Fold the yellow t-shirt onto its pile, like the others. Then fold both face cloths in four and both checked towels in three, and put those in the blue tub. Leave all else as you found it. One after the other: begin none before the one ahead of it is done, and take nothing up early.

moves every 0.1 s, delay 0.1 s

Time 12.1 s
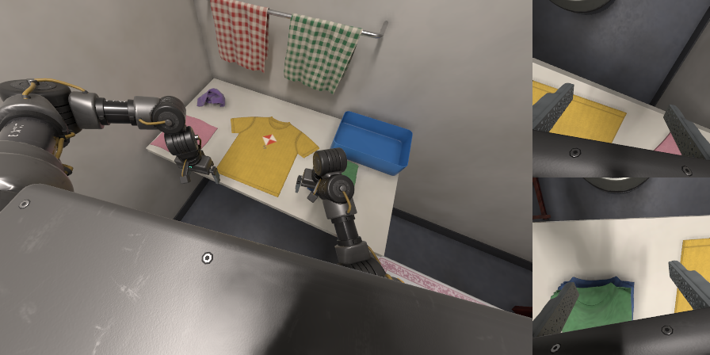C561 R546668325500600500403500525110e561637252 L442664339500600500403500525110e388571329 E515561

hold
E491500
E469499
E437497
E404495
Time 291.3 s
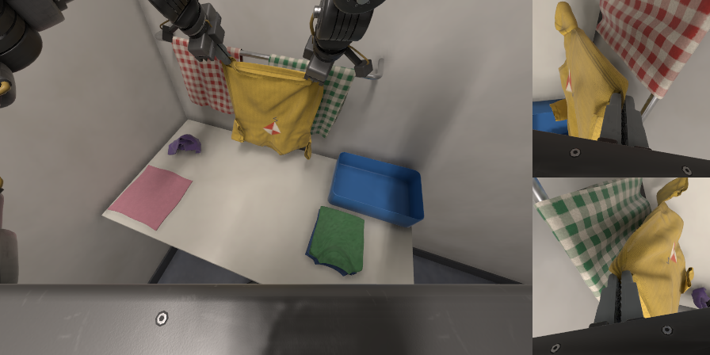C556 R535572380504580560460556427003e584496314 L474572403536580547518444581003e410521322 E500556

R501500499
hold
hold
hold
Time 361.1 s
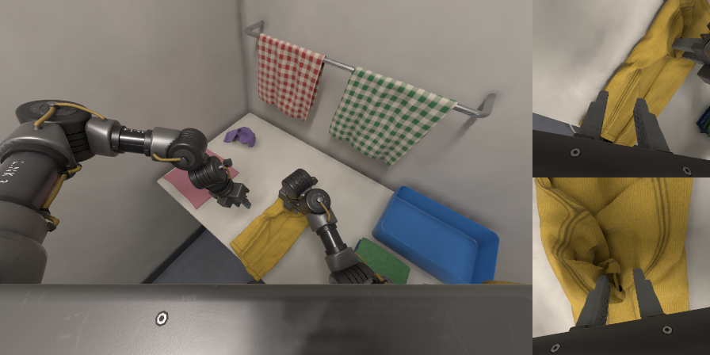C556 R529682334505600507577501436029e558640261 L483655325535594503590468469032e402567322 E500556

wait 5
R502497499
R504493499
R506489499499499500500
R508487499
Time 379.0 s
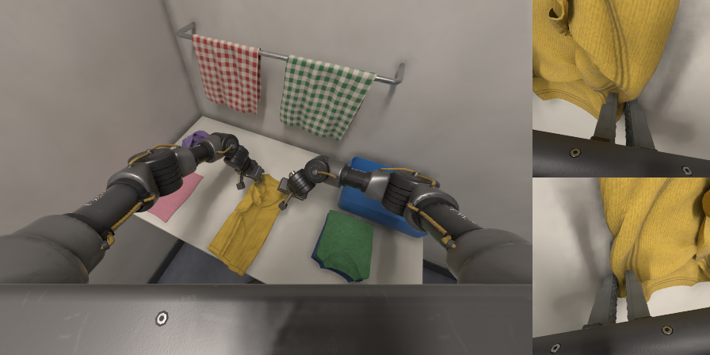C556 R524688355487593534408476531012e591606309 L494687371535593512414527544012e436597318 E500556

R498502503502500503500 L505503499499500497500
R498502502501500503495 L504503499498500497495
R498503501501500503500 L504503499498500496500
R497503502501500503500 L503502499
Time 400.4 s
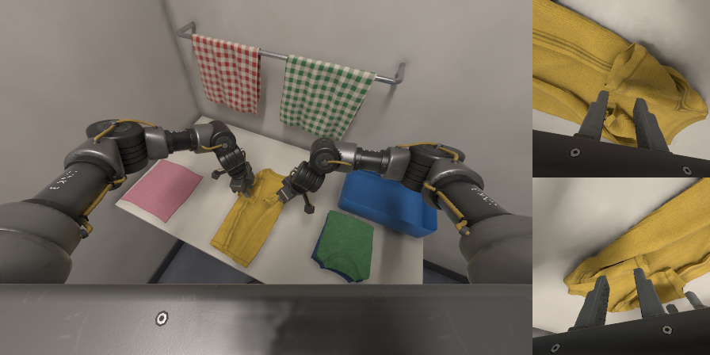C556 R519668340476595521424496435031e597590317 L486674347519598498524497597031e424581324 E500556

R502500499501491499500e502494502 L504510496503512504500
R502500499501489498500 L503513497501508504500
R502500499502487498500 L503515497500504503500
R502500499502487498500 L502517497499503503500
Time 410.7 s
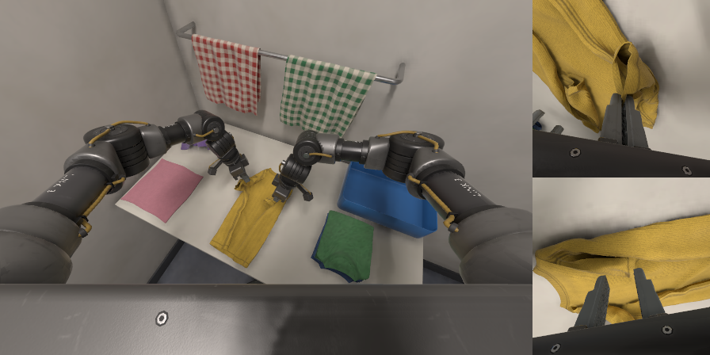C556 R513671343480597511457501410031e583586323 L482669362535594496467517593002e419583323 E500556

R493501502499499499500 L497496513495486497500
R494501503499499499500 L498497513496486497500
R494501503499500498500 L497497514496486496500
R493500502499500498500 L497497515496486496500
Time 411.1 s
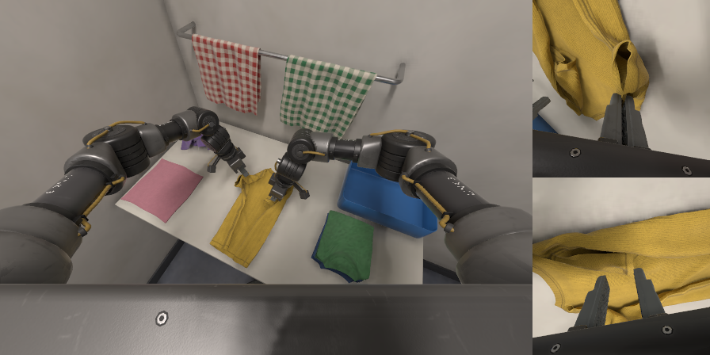C556 R510671344482598509458500409031e578585323 L481667368541591497449525582002e419583322 E500556

R494500502 L497498514496487497500
R494500502499499499500 L498499512497488498500
R496501502 L499499509498491498500
R497500501 L499499506498493498500
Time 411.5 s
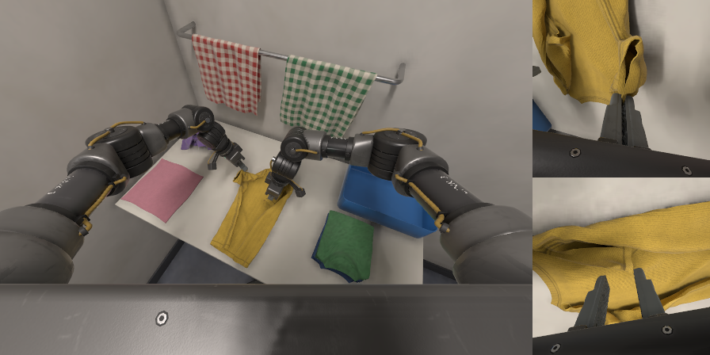C556 R508671345484598507459500409031e574585324 L480667373545589501436532570002e421584322 E500556

R498500500 L499500504
L500500501
hold
hold
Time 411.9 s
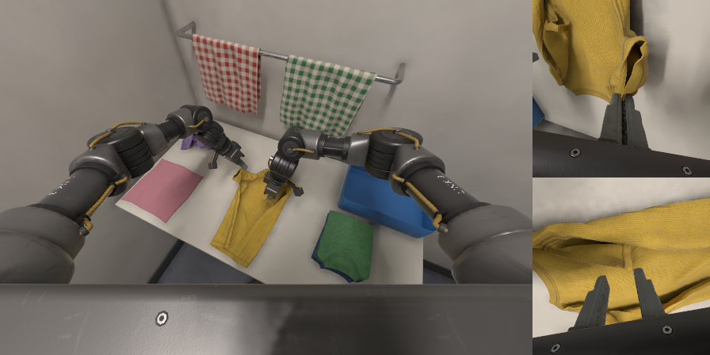C556 R507671345484598507459500409031e574585324 L479667375546589501434534567002e421584322 E500556

R498503500500500499500
R495507501
R492510502499500498500
R491514502499500497500
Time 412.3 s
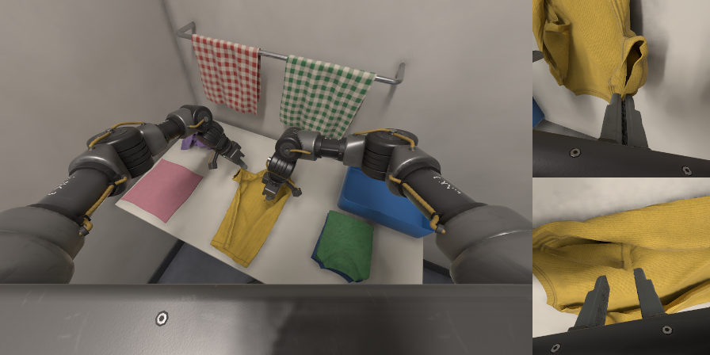C556 R505674346486599507458500409031e570586324 L479667375546589501434534567002e421584322 E500556

R492517501499500497500
R495519501499500497500
R498519500499500497500
R499517500499500497500
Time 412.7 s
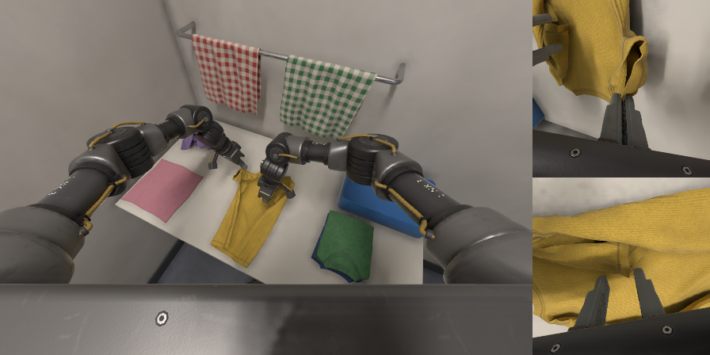C556 R503682346490599505459500409031e562590322 L479667375546589501434534567002e421584322 E500556

R499513500
R500510499
hold
R501501500
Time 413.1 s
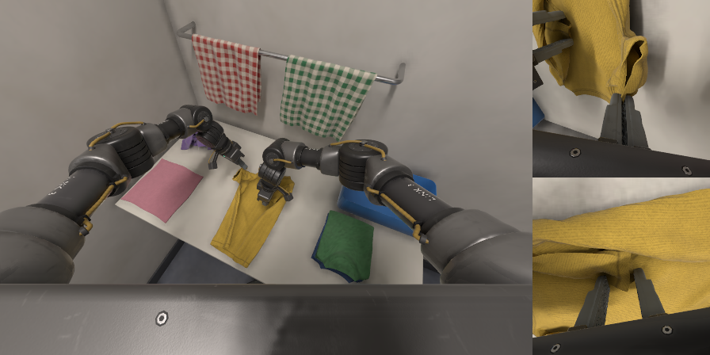C556 R503687346492600504459500409031e559592321 L479667375546589501434534567002e421584322 E500556

hold
R500500500
R500500500499500499494
hold
R500500500500500500500
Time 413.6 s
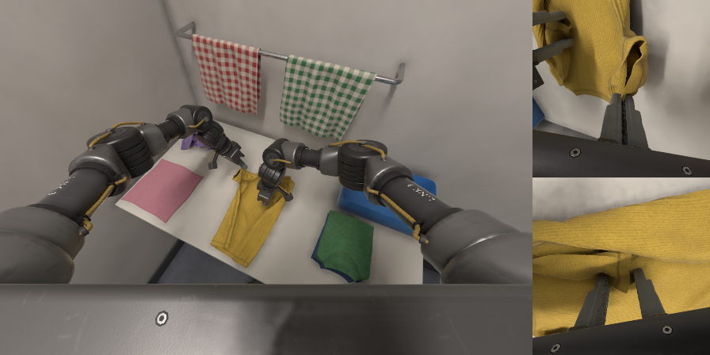C556 R502687346492600503459500409025e558591321 L479667375546589501434534567002e421584322 E500556

hold
hold
hold
hold
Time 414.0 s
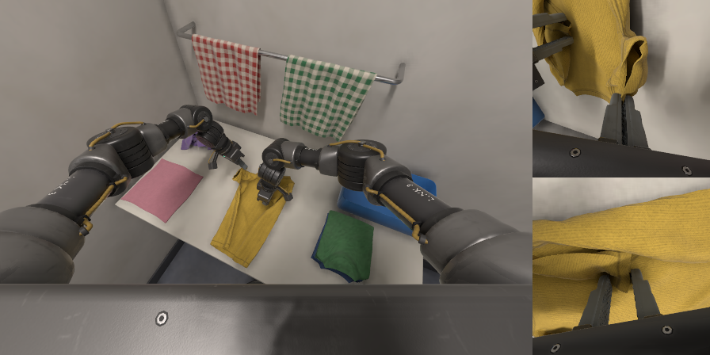C556 R502687346492600503459500409025e558592321 L479667375546589501434534567002e421584322 E500556

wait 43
R500500500500500500494
hold
hold
hold
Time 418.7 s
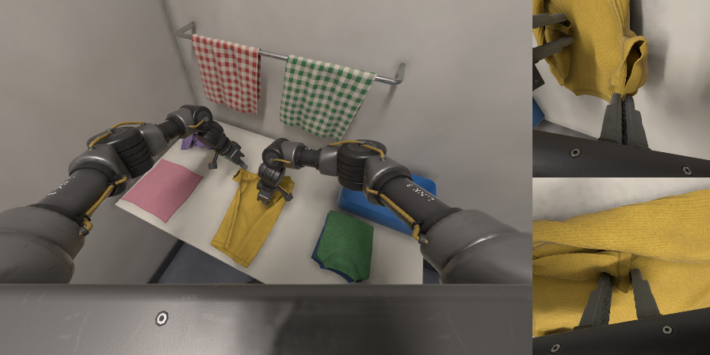C556 R502687346492600503459500409019e558592321 L479667375546589501434534567002e421584322 E500556

R500500500500500500497
hold
R500500500500500500496
hold
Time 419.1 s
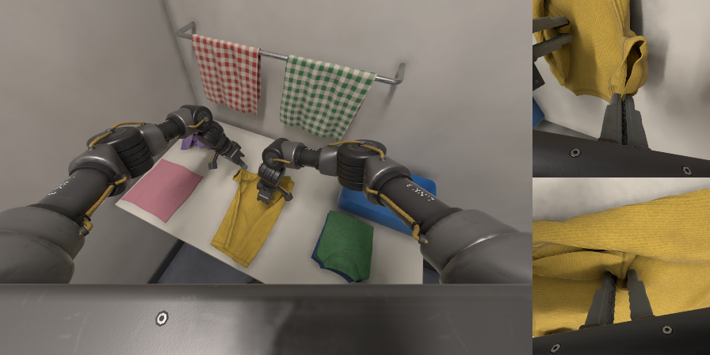C556 R502687346492600503459500409012e558592321 L479667375546589501434534567002e421584322 E500556

R500500499500500500496
hold
hold
R500500500500500500495
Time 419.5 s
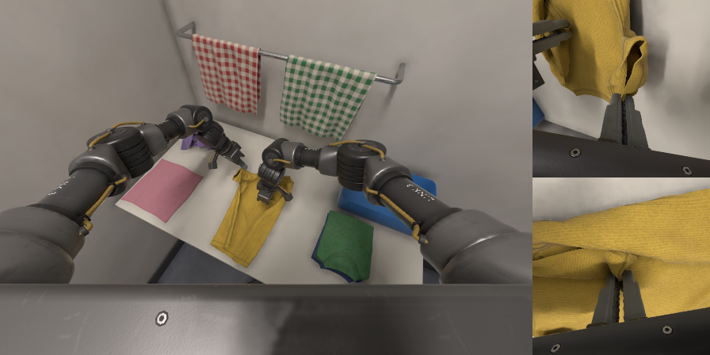C556 R502687346492600503459500409007e558592321 L479667375546589501434534567002e421584322 E500556

hold
hold
hold
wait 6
R500495502501502501500
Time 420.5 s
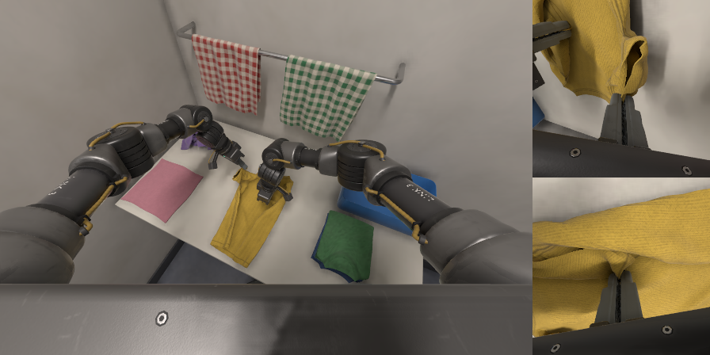C556 R502687346492600503459500409002e558592321 L479667375546589501434534567002e421584322 E500556

R500489504501505501500e506493504
R500483505502508502500e509491506
R500481506502510503500
R500484508502512503500
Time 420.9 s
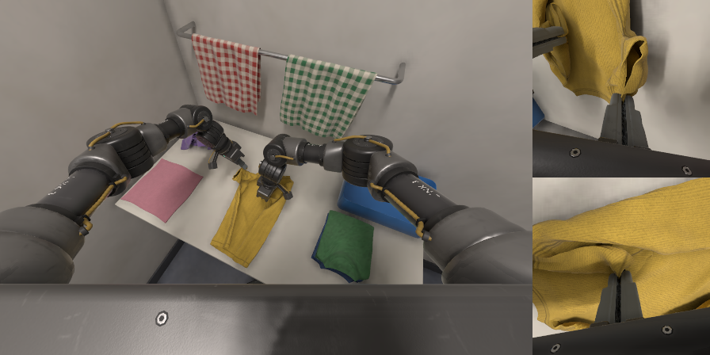C556 R502680348490599507449501414002e562588323 L479666375546589501434534567002e421584322 E500556

R500488509502514503500
R499492509502514503500
R500496509502514503500
R500497510501515504500
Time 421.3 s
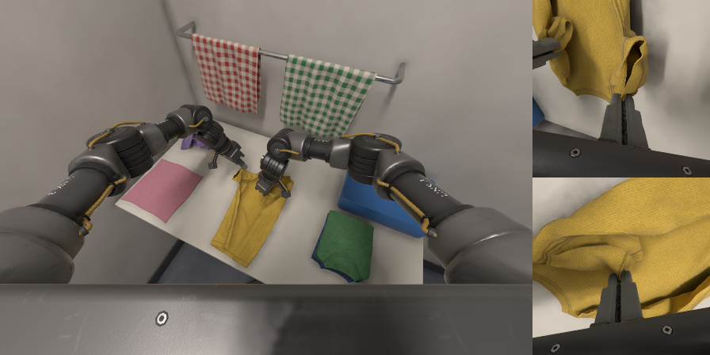C556 R502676352487598512432500426002e565588323 L479666375546589501434534567002e421584322 E500556

R501497509501515504500
R500497509501515504500
R500499509502515504500
R500499509502515504500
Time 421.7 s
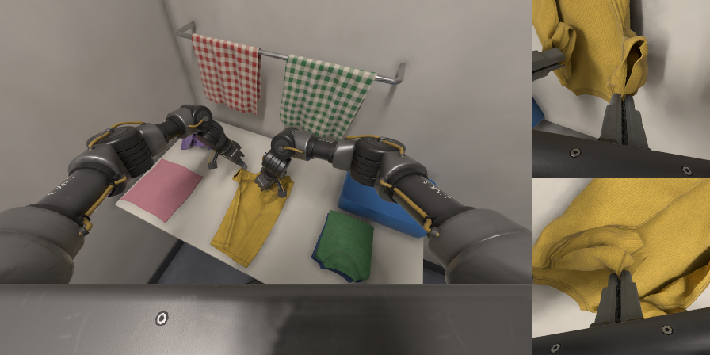C556 R502675356485597517417497444002e567590322 L479666375546589501434534567002e421584322 E500556

R500499509501515503500
R499499509501515503500
R498500509501514504500
R498501509502514504500
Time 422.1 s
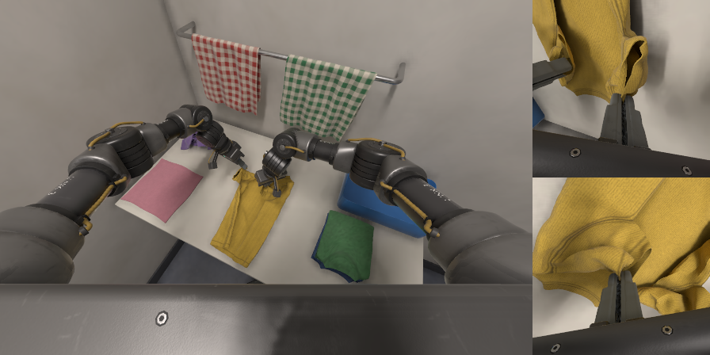C556 R502675360484596522407493463002e568592321 L479666375546589501434534567002e421584322 E500556

R498503509502515505500e500504498
R496508509502514505500
R496511509502514505500
R495513508501513505500
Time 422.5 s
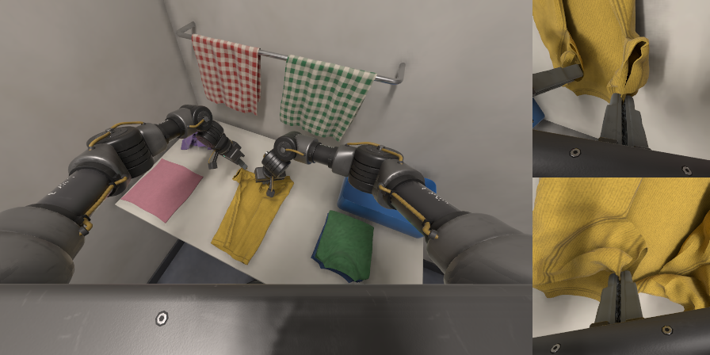C556 R500679364483595528402487484002e567596319 L479666375546589501434534567002e421584322 E500556

R495512508501511505500
R496510505501509504500
R497507503501506503500
R498504502501503501500
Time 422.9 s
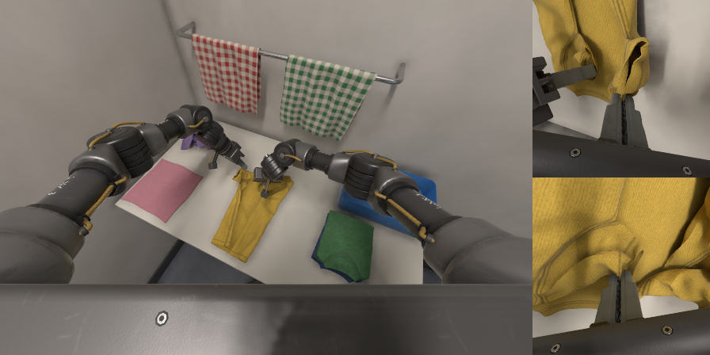C556 R499683367481593531402481497002e565599317 L479667375546589501434534567002e421584322 E500556

hold
R500500500
hold
R501500499
R502501496
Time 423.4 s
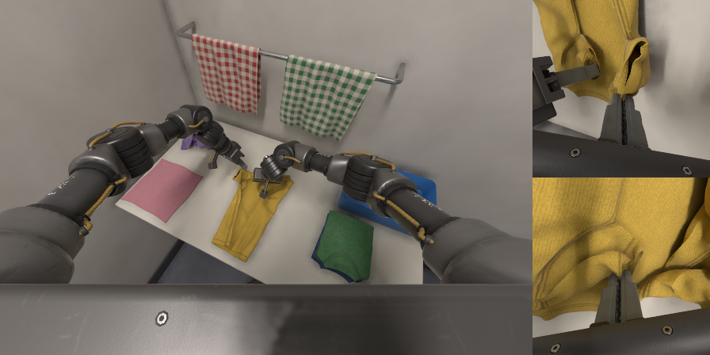C556 R498683367482593532402481498002e565600317 L479666375546589501434534567002e421584322 E500556

R502501493500501501500
R503501492
R503502493499500500500
R502502496499500500500
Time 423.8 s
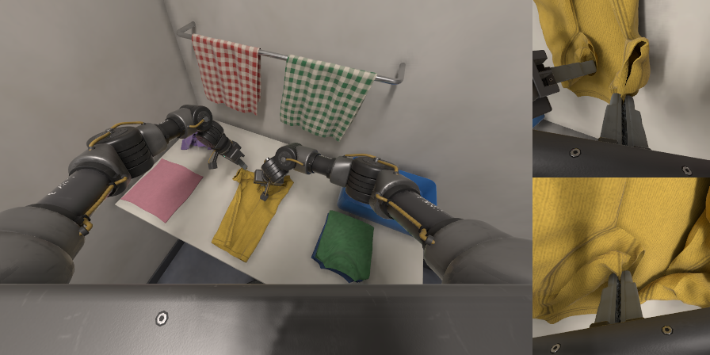C556 R500684364481593532402481498002e567601316 L479666375546589501434534567002e421584322 E500556

hold
hold
R500500499500500500531
hold
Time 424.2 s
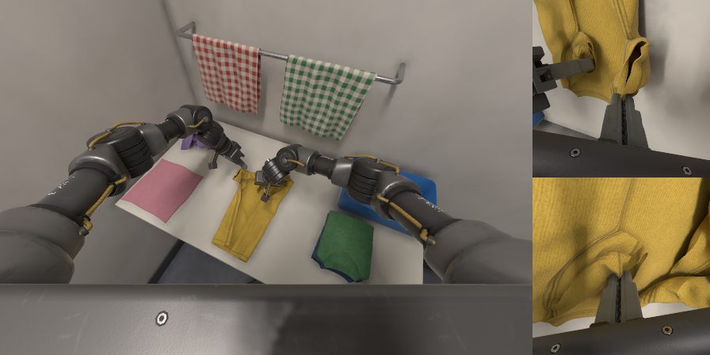C556 R500684363481593531402481498002e568601316 L479667375546589501434534567002e421584322 E500556

hold
hold
hold
hold
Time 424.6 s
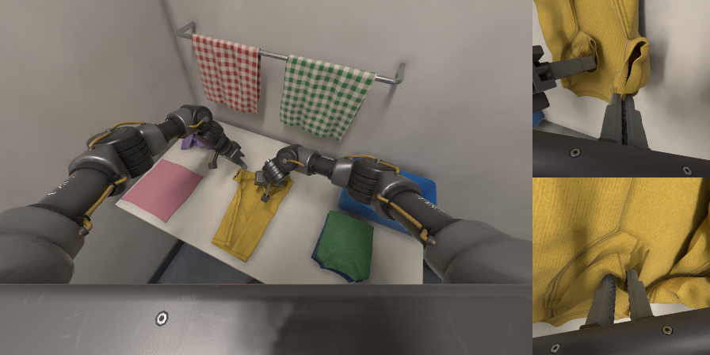C556 R500684363481593531402481498030e568601316 L479666375546589501434534567002e421584322 E500556

hold
hold
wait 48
R494499505
R487499509501500501500
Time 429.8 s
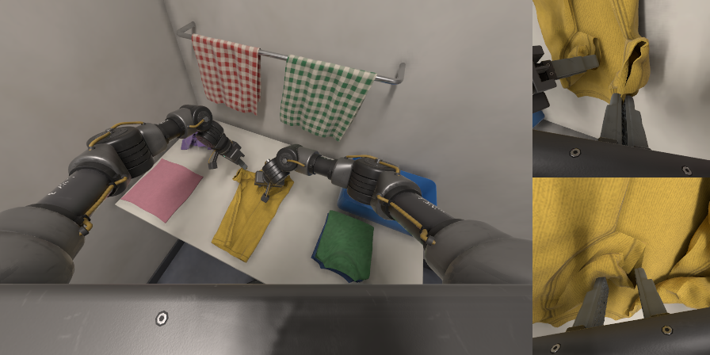C556 R499684364481593531402481498033e566601316 L479666375546589501434534567002e421584322 E500556

R483498511501500502500
R485496510501499502500
R494487504501496500500
R505479497501492499500e514489508
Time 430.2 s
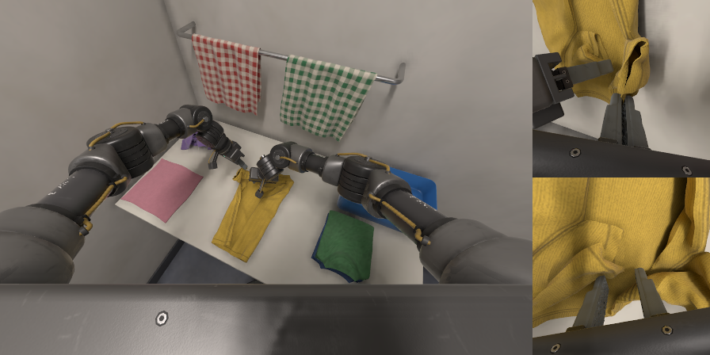C556 R494682367479592532402479495033e562599317 L480667375547589501434534567002e422584322 E500556

R513474491501491499500e525486509
R516474487500490498500e527488507
R516479485501488497500e525490505
R515488484501487496500
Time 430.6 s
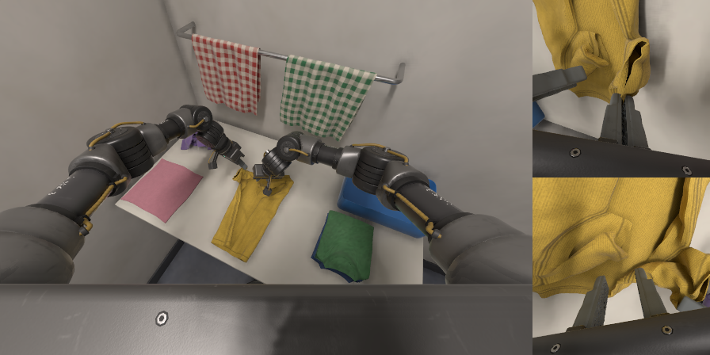C556 R499671363476592530404482480033e573594320 L479666375546589501434534567002e421584322 E500556

R515493483501486496500
R516495481501485496500
R517495479501485496500
R517495478501485496500
